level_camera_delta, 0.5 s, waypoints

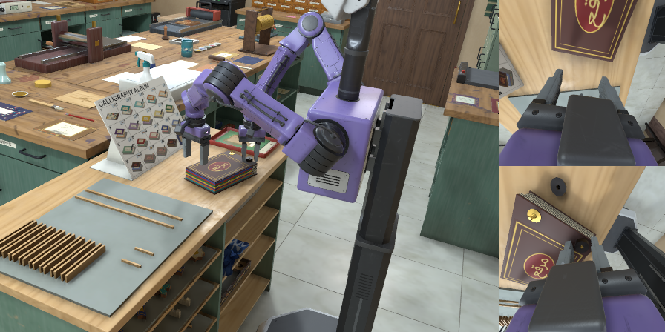R 63 748 1615, 0 100 -1, 100 0 9, 35. L -127 690 1461, 4 100 4, 77 0 -64, 71. Base. Camera 1614, 4 44 90, 100 -8 0

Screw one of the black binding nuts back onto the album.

R500500500500351500500 L500500500 B500500500
